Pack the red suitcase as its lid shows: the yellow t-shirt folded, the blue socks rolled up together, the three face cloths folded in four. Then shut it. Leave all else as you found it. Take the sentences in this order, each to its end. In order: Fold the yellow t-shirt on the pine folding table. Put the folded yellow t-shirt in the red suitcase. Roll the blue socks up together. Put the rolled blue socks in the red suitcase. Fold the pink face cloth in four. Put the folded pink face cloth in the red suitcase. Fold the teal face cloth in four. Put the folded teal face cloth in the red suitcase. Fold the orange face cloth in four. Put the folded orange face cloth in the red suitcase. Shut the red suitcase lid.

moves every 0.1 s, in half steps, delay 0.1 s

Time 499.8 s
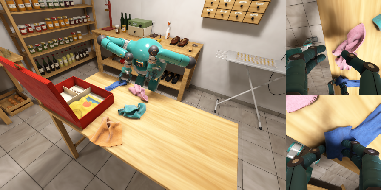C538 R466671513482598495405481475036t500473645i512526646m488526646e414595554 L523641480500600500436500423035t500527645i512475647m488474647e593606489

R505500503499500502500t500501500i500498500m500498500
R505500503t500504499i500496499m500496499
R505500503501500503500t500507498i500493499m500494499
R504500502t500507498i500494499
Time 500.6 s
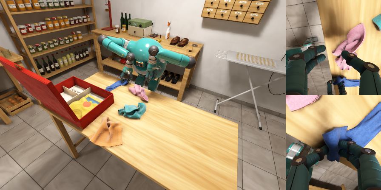C538 R467671514480598494405479476020t500482644i512519646m488519646e417594552 L523641480500600500436500423035t500527645i512475647m488474647e593606489

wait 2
R500500500501500498500
R500502500501498494500
R498504499503498488500
R498504499504500486500t500499500
R498504499504500486500
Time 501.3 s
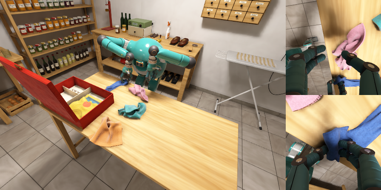C538 R467672514485599496404485475021t500481645i512519646m488519646e413596554 L523641480500600500436500423035t500527645i512475647m488474647e593606490

hold
hold
hold
R500502500t500505499i500497499m500497499
R497502501499500502500t500512496i500491497m500491497
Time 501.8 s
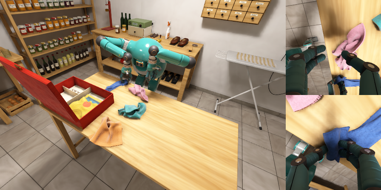C538 R467672514490599497404489475022t500480645i512519646m488519646e412597554 L523641480500600500436500423035t500527645i512475647m488474647e593606490

R496502500498500504500t500518493i500486495m500486495
R496502498500500504500t500517492i500486495m500486495
R496502498500500504500t500513494i500488496m500488496
R496500498498500504500t500513494
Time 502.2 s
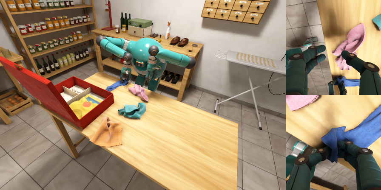C538 R467672514488599497404487475006t500490642i512512644m488513644e412597554 L523641480500600500436500423035t500527645i512475647m488474647e593606490

R496500498498500504500
R494502499t500514494i500489496m500488496
R494502499498500504500
Ri500488496
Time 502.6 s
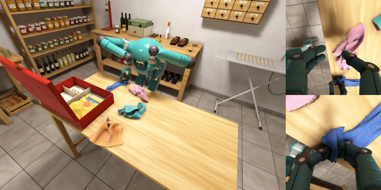C538 R466672513485599496404485475005t500490642i512512645m488512645e413596554 L523641480500600500436500423035t500527645i512475647m488474647e593606490

R498502499i500488495m500487495
Rt500515493i500487495
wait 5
R498500499501500498500
R498498499503500495500
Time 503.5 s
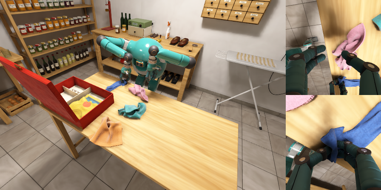C538 R465672513484599495405483475005t500490643i512512645m488512645e413596554 L523641480500600500436500423035t500527645i512475647m488474647e593606489

R496496498503498493500
R496494498502498490500
R496492498501498487500
R496494498503500488500
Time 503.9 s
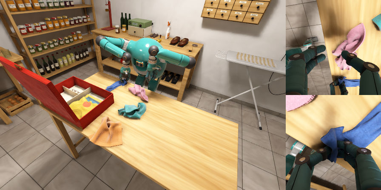C538 R465672513489599497404489474005t500490643i512512645m488512645e411597555 L523641480500600500436500423035t500527645i512475647m488474647e593606489

R496494500503500488500e486500511
R496494498503500488500
R496494498503498488500m500487495
R496496498503498488500
